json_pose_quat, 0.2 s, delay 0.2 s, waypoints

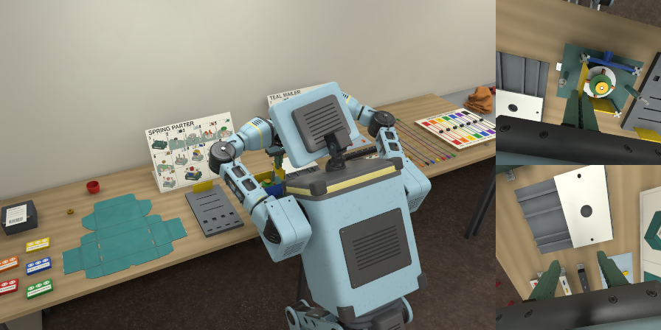R 614 -224 980, -1 0 -100, 100 -2 -1, 60. L 481 35 975, -1 0 -100, 1 100 0, 3. Base. Camera -766 738 2002, 74 -33 -58, -42 -91 -1
{"right": {"position": [0.614, -0.224, 0.980], "rotation": [0.002, -0.714, -0.700, 0.003], "gripper": 0.060}, "left": {"position": [0.481, 0.035, 0.975], "rotation": [0.004, -0.004, -1.000, -0.001], "gripper": 0.003}, "base": [0.000, 0.000, 0.000]}

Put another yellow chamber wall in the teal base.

{"left": {"position": [0.481, 0.035, 0.966], "rotation": [0.005, -0.002, -1.000, 0.000], "gripper": 0.000}}
